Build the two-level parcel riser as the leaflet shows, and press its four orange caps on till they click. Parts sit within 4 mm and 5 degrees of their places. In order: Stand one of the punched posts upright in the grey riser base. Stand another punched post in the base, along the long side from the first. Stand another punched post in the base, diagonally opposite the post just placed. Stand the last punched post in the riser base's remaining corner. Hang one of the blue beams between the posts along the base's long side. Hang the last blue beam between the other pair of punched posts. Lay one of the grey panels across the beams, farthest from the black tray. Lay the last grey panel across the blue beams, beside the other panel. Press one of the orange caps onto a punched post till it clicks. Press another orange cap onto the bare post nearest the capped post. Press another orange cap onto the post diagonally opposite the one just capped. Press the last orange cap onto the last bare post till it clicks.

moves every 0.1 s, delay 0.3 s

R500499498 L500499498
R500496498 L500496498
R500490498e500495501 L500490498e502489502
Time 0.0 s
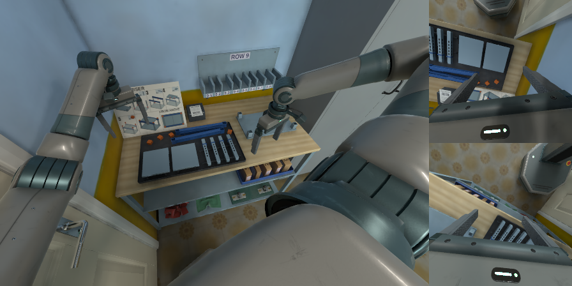C549 R555637358500600500419500441128e625529331 L410620365500600500419500442128e405582286 E465549

R500483499e500488501 L500483498e502482501
R500480499e500486501 L499480498e502478501
R501485498 L499485498e502483501
hold
L500497498
hold
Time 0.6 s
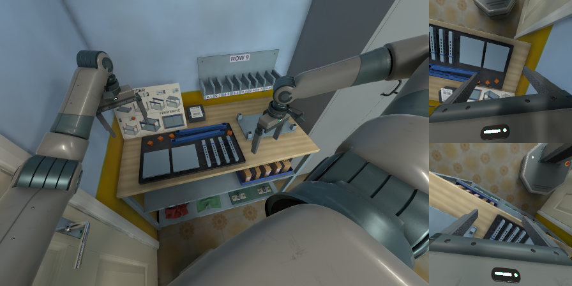C549 R554636358500600500419500441128e624528331 L410619365500600500419500442128e405582286 E465549

hold
hold
hold
B500498499
B501494498
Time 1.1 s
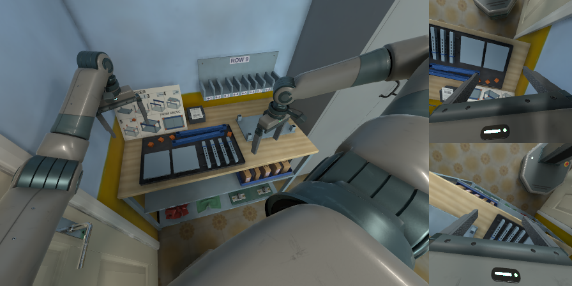C549 R555636358500600500419500441128e624528331 L410619365500600500419500442128e405582286 E465549

R500499499 B502488496
B502482494
B502476491
B503471489
B504466487
B505461486
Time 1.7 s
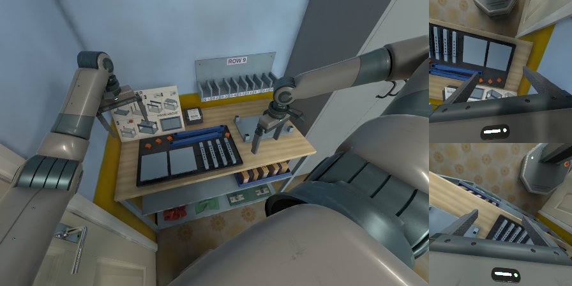C549 R555636359500600500419500441128e627529332 L411620366500600500419500441128e408582288 E465549

B505456484
B505452483
B505448481
B506444480
B506442478
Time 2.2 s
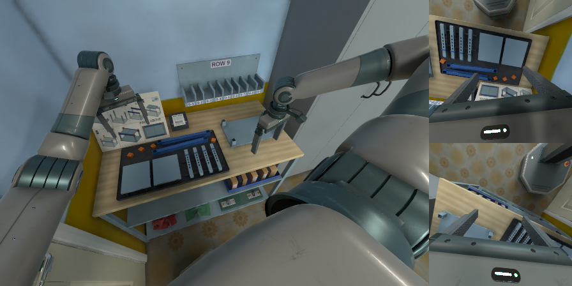C549 R555636359500600500419500441128e628529332 L410619366500600500419500442128e409582289 E465549

B506440478
B506438477
B507436477
B507436476
B507436476
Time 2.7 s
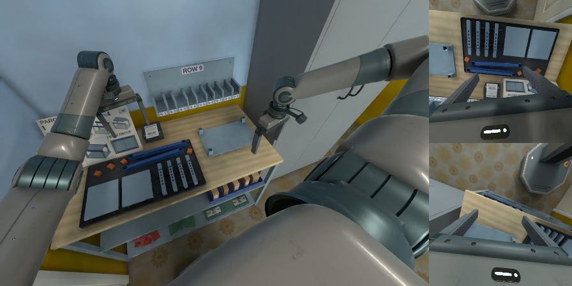C549 R555636358500600500419500441128e628529332 L410619365500600500419500442128e409582289 E465549

B507436476
B507437477
B506439478
B506441479
B506443479
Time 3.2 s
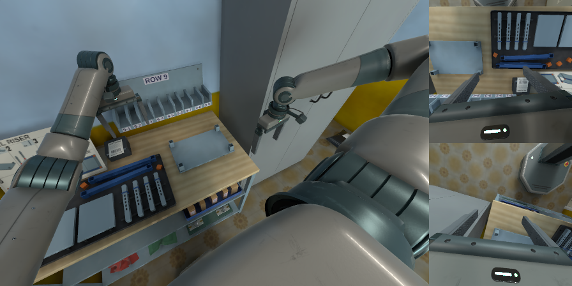C549 R554636358500600500419500441128e628529332 L410619365500600500419500442128e409582289 E465549

B506446480
B505450482
B505455483
B504459485
B504464487
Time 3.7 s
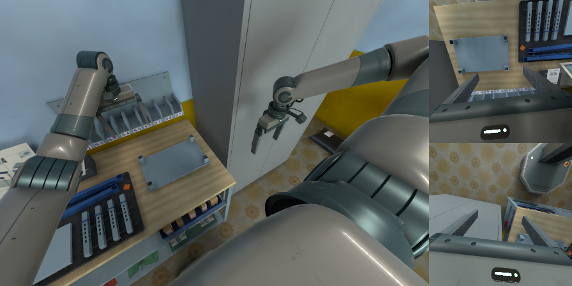C549 R554636358500600500419500441128e627529331 L410619365500600500419500441128e407582288 E465549

B503469489
B503474490
B503479492
B502486495
B501492497
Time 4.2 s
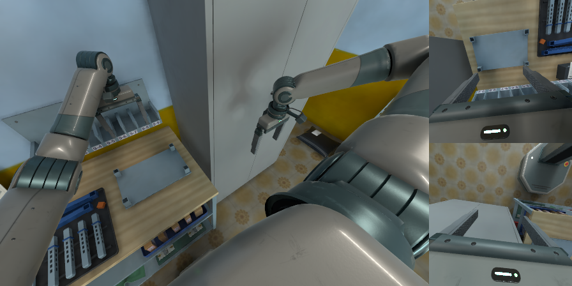C549 R554636358500600500419500441128e625529331 L410619365500600500419500441128e406582286 E465549

hold
hold
hold
hold
hold
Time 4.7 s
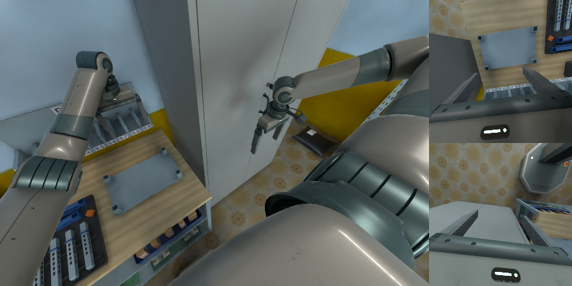C549 R554636358500600500419500441128e624529330 L410619365500600500419500441128e405582285 E465549

hold
hold
hold
hold
hold
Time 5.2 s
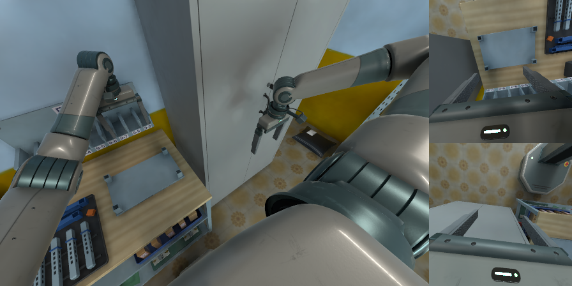C549 R554637358500600500419500441128e624529331 L410619365500600500419500441128e405582286 E465549

hold
hold
E503500
E520500
E548500
E582500
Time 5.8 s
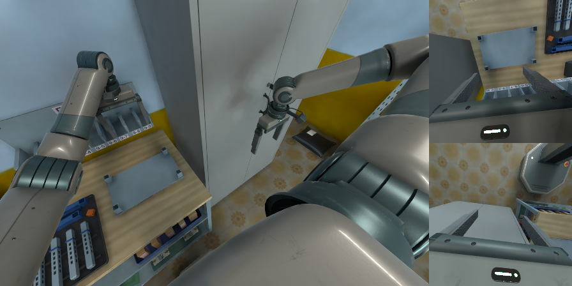C549 R555636358500600500419500442128e625529330 L410619366500600500419500442128e406582286 E465549

E612499
E635499
E648499
E649499
E638499
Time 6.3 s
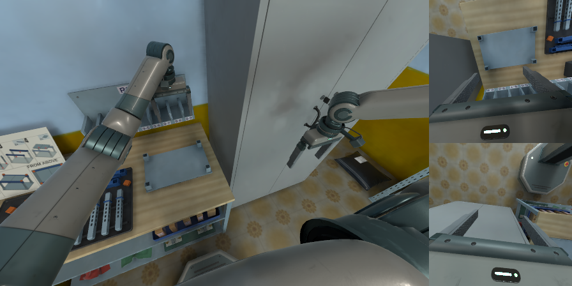C549 R606636322500600500402500481128e658529268 L478619390500600500402500481128e440582320 E490549

E616499
E585500
E550500
hold
hold
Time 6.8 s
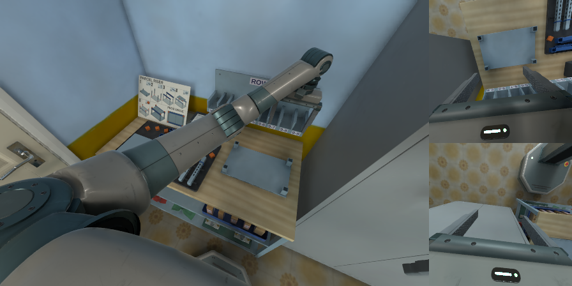C549 R644637231500600500413500549128e648529156 L589620365500600500413500549128e515583335 E530549

hold
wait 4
L496500501
L493502503
L487506507499501501500e491499509
L481510511499502502500e487499513
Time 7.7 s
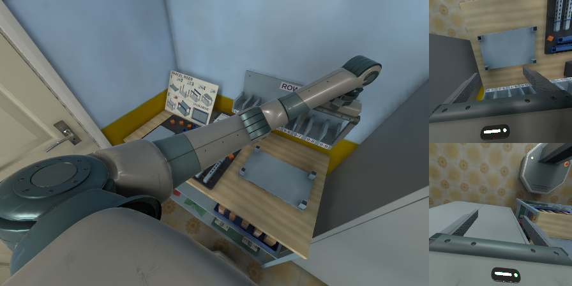C549 R644637219500600500417500556128e642529144 L601620357500600500417500556128e524583334 E534549

L473514515498503503500e481500518
L466518518497503504500e475502521
L458522519496503505500e469502525
L451526520495503506500e463503527
L442530520494503507500e457504528
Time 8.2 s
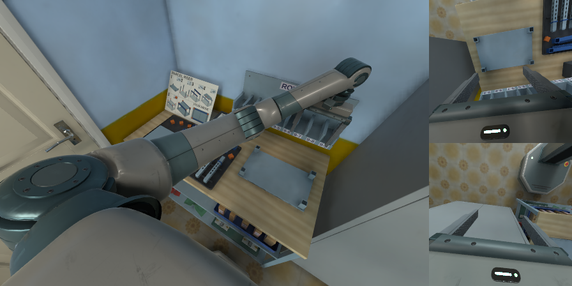C549 R644637219500600500417500556128e642529144 L594624361497600499418498558128e517584340 E534549

L434533518492503508500e452504529
L427536516491503509500e448503528
L421537512489502510500e445501527
L415537508487501510500e443501525
L411535503486499511500e441501522
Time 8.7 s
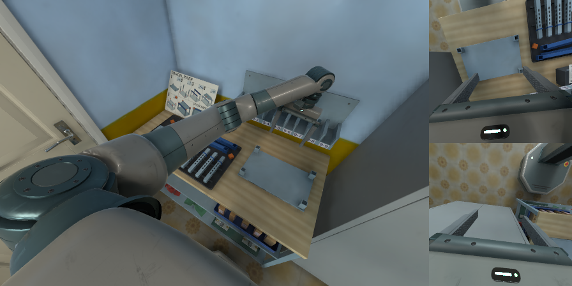C549 R644637219500600500417500556128e642529144 L573636369488599492421495562128e498586352 E534549

L410532498485498511500e441500518
L411529493484497510500e443499515
L414525490484496510500e446498512
L419521487484496509500e449497509
L427517486486495508500e454498506
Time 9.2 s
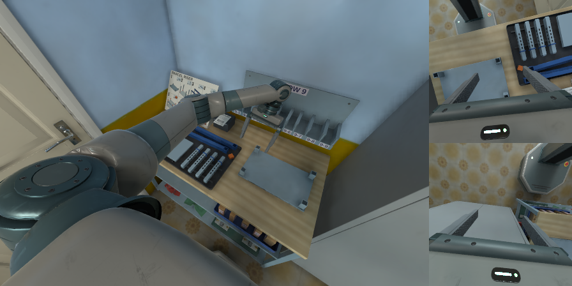C549 R644637219500600500417500556128e642529143 L538651371473593474422495563128e473587361 E534549

L436512485487495507500e460497504
L446509486489495506500e467497502
L457506487491496505500e475497501
L469504490493497503500e484498501
L481502494
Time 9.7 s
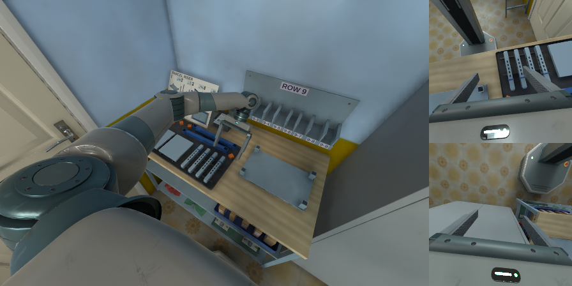C549 R644636219500600500417500556128e643529143 L508659366465582454419499558128e453585363 E534549

hold
hold
L498499499
hold
hold
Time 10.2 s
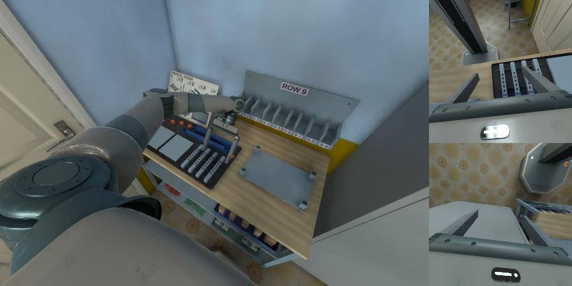C549 R644637219500600500417500556128e643529143 L498661363465577447417500556128e447585364 E534549

hold
hold
hold
L498499499
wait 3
L499504500500500500460
L499510500500500500460e507500500
L499521499500500500460e512502500
L499531500500500500460e514507498
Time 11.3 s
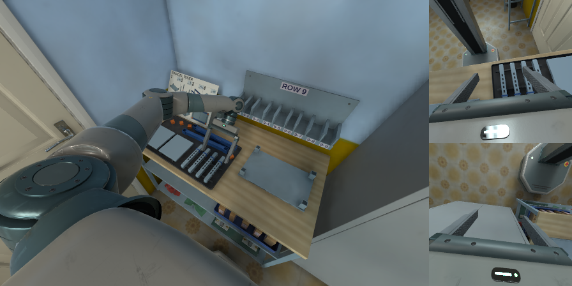C549 R644637219500600500417500556128e643529143 L497661362464577447417500556110e447585363 E534549

L498538499500500500460
L498541499
L498537500
L499531500
L499521500
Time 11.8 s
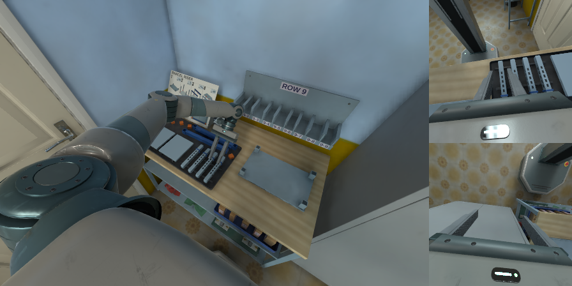C549 R644637219500600500417500556128e643529143 L497673362464576446417500556039e451588362 E534549

L499514499
L499507499
L499504499
hold
hold
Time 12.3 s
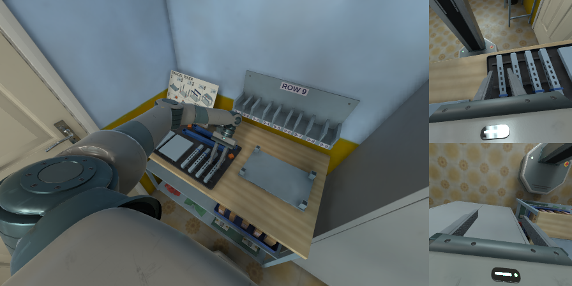C549 R644637219500600500417500556128e643529143 L497682362464576446417500556039e455593360 E534549

hold
L499503500
L499508500
L499517501
L500524501
L500526501
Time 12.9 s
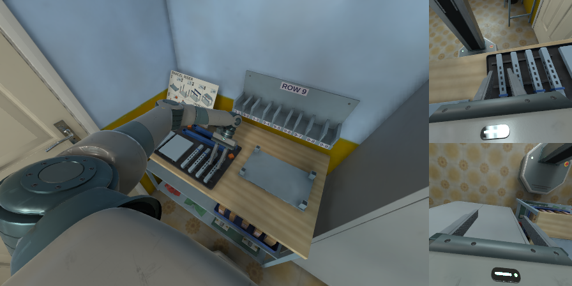C549 R644637219500600500417500556128e643529143 L497684363464577446417500556039e455594360 E534549

L500524501
L499518501
L499512500
L499506500501500500500
hold
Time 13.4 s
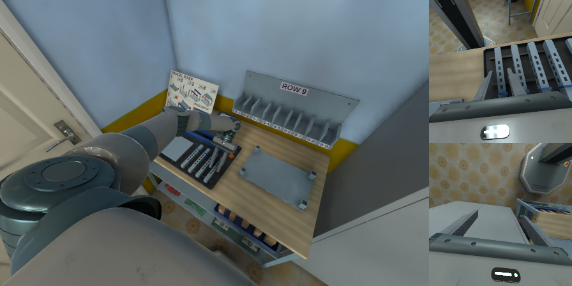C549 R644637219500600500417500556128e642529143 L497693363464576446417500556039e460600357 E534549

hold
L499500499500500500460
hold
hold
hold
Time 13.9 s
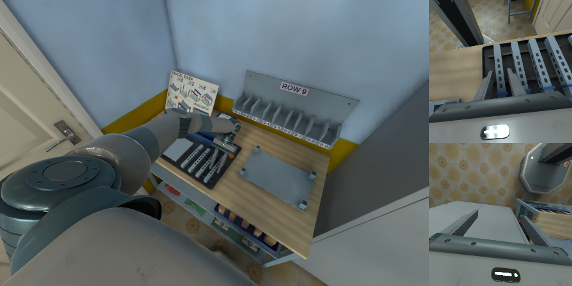C549 R644637219500600500417500556128e643529143 L498695363464577447417500556034e461601356 E534549

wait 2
L499492500
L501484500e498489505
L506469500502500499500
L514458499505500497500
L531456497509500494500
L547462496513500491500
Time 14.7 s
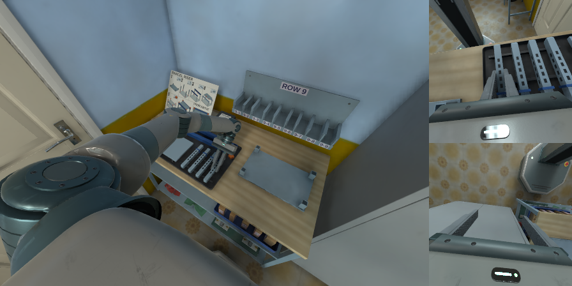C549 R644637219500600500417500556128e642529143 L498693363464577447417500556019e460598358 E534549

L560473495516500488500
L567481495518500487500e515485504
L570485495519500486500e521487503
L571486495520500486500
L571486495520500486500
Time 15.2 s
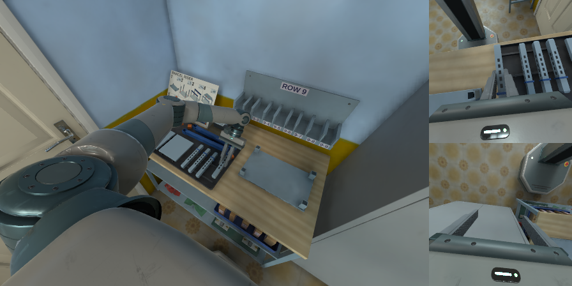C549 R644637219500600500417500556128e643529143 L514678362472588461417499556019e458589362 E534549

L571485495520500485500
L571485495520500485500
L571484496520500485500
L571484496520500486500e538493493
L571484496520500486500
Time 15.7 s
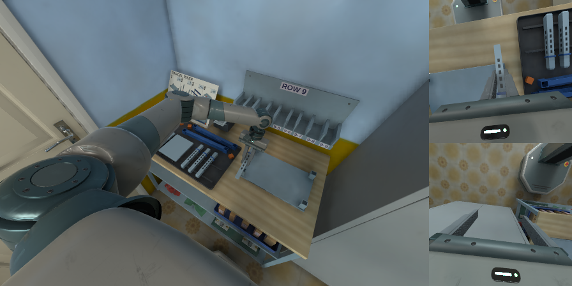C549 R644637219500600500417500556128e642529143 L544673361490599488417499556019e469585362 E534549

L571483495520500486500
L571482495520500485500
L571482495520500485500
L570481495520500486500e548499479
L570481495520500486500e550500475
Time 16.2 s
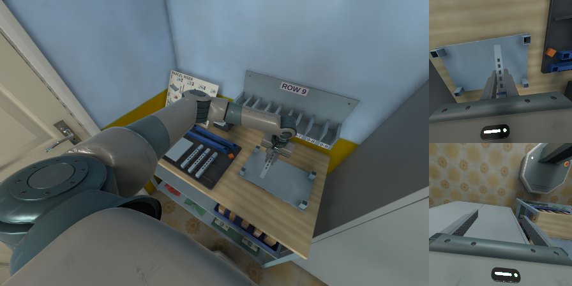C549 R644637219500600500417500556128e642529144 L574667359510598517417499555019e486584358 E534549

L570480495521500486500e550501472
L570480496521500486500e550503468
L568481495521500486500e550505464
L563483495519500487500e545506463
L556488495517500488500e541508462
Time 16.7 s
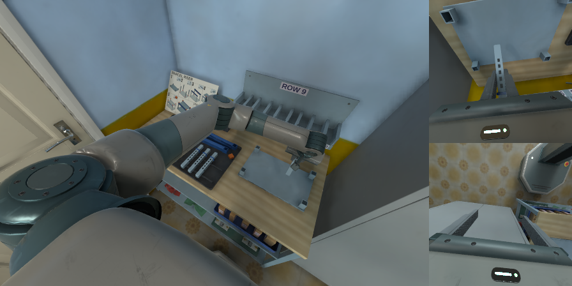C549 R644637219500600500417500556128e642529144 L604660358528586543416500555019e506584348 E534549

L542500497513500491500
L527512498509500494500
L513517500
L504515501503500498500
L499510501
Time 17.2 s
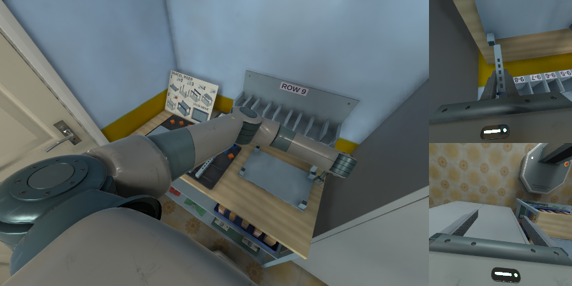C549 R644637219500600500417500556128e642529144 L628656356540568562416500555019e522588334 E534549

L498505500
hold
hold
hold
hold
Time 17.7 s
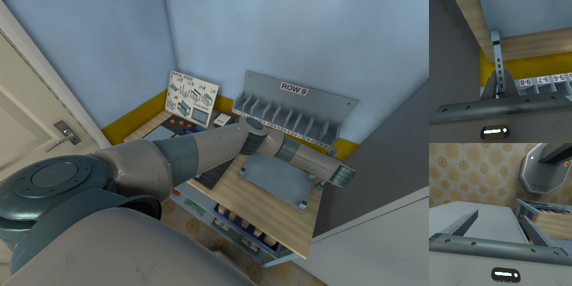C549 R644637219500600500417500556128e642529144 L631661356542564564416500555019e523591331 E534549

hold
hold
L498498500
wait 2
L499502500500501500500
L500507501
L500514501
L500519500
L499522500e504511488
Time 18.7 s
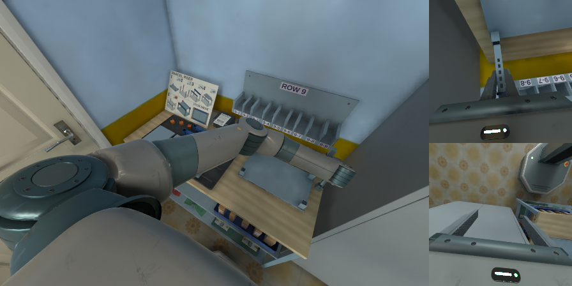C549 R644637219500600500417500556128e642529144 L631662356542564564417500555019e523592331 E534549

L498524500
L498520500
L498515500
L498508500
hold
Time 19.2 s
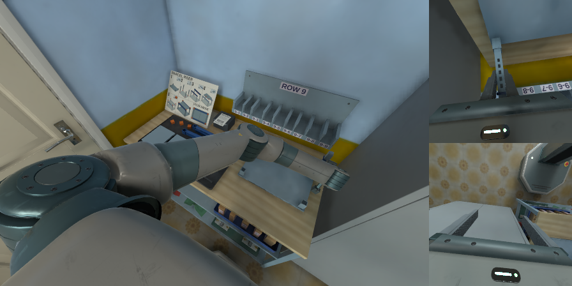C549 R644637219500600500417500556128e642529144 L631670357542564564417500556019e524596327 E534549

L498500500500500500500
hold
hold
L498500500500500500521
hold
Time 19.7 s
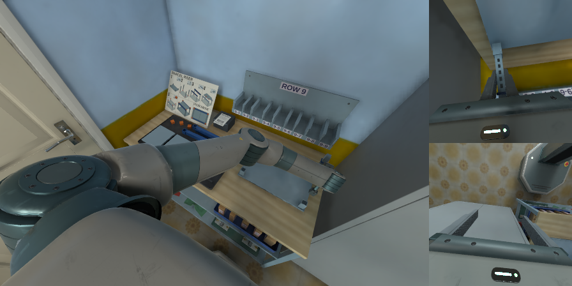C549 R644637219500600500417500556128e642529144 L631673357543564564417500556019e524598326 E534549

hold
hold
L497496497
L494492493
L490485486
L484477479
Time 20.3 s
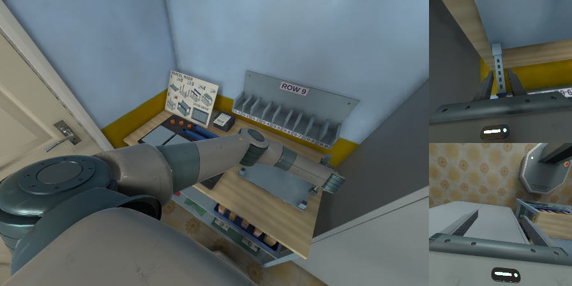C549 R644637219500600500417500556128e642529144 L631674357543564564417500556040e524598326 E534549

L477476477498500501500e488488520
L470480482496500503500
L460489492492500505500
L449500501488500508500
L439507509485500511500e458491537
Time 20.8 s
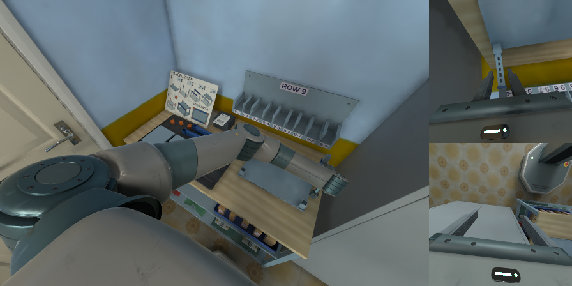C549 R644637219500600500417500556128e642529144 L626667350543565563417500556040e519594333 E534549

L433510512482500512500e454489538
L429511513481500513500e452488536
L428512512480500513500e450490533
L428511512481500513500e450491529
L428511512481500513500e452492525
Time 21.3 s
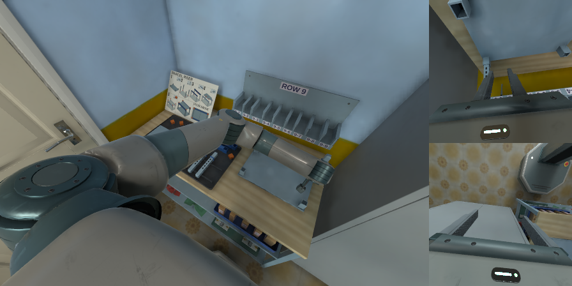C549 R644637219500600500417500556128e642529144 L604668351534580549417500556040e502591348 E534549

L428510512480500514500e452491522
L428510512480500514500e453492519
L428510512480500513500e455493516
L428509512480500513500
L428508512481500513500
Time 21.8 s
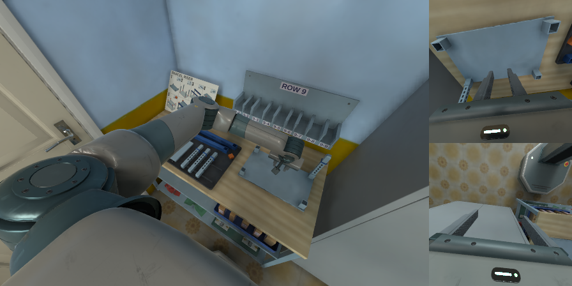C549 R644637219500600500417500556128e642529144 L575673356517595525417500556040e481587359 E534549

L428508511481500513500
L428508511481500513500
L429508512481499513500
L429507512481500513500e473500502
L429506511481500513500e477501501
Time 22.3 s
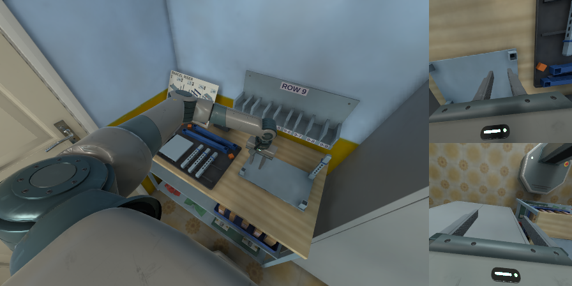C549 R644637219500600500417500556128e642529144 L546677361499600498417500556040e463586363 E534549

L429506511481500513500e481502500
L429506511481500513500e485504499
L430505512481500513500
L433504511482500512500
L440503510484500511500
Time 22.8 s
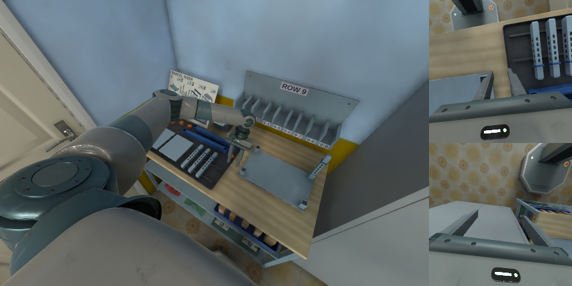C549 R644637219500600500417500556128e643529143 L517680365481594471417501556040e452586363 E534549

L448503508487500510500
L460502506490500508500
L473501504494500505500
L484500503496501503500
L491500501
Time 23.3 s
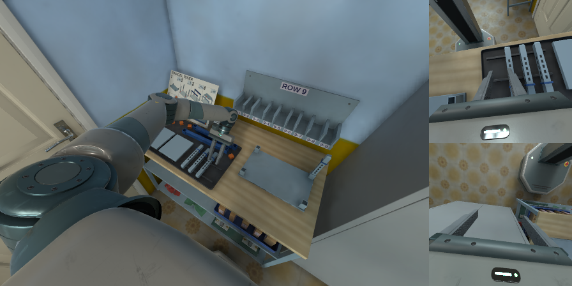C549 R644637219500600500417500556128e643529143 L492682369468580450417501556040e450590362 E534549

hold
L497500500500500501500
hold
hold
L499499499
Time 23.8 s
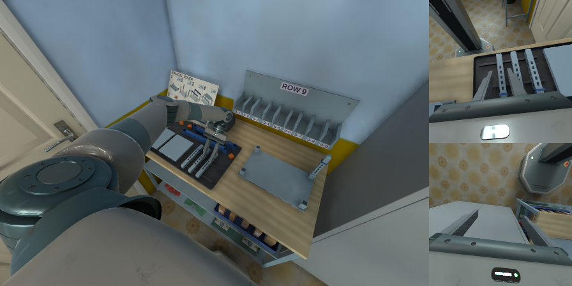C549 R644637219500600500417500556128e643529143 L486683371465577446417501556040e450590361 E534549

hold
L499500499
L499506500
L499514500
L500524499
L500530499
L500528499
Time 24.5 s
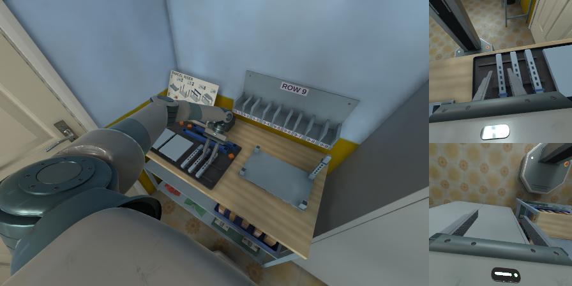C549 R644637219500600500417500556128e643529143 L486684371464576446417500556040e451592361 E534549

L499521499e515511494
L499512500
L499505499
hold
L499499499501500499460
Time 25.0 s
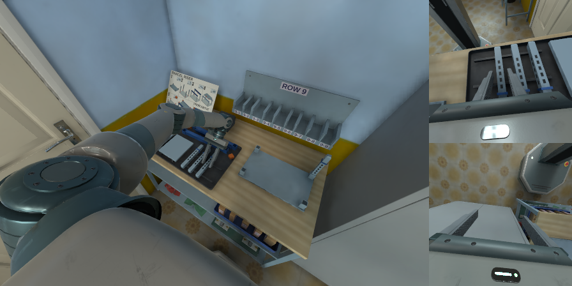C549 R644637219500600500417500556128e642529143 L486694371464576446417500556040e457597358 E534549

L499499500
hold
L499500500500500500500
hold
hold
